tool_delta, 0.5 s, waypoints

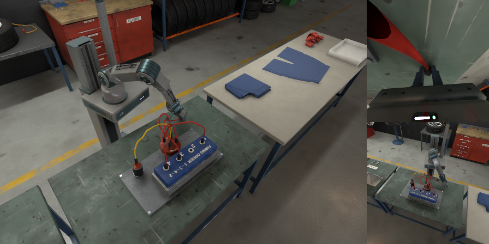R 25 1094 1116, 27 90 35, -80 1 60, 18. Base. Camera 1117, 3 71 70, 100 -4 0

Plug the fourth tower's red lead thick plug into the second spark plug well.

R505409381530524462482 B500500500
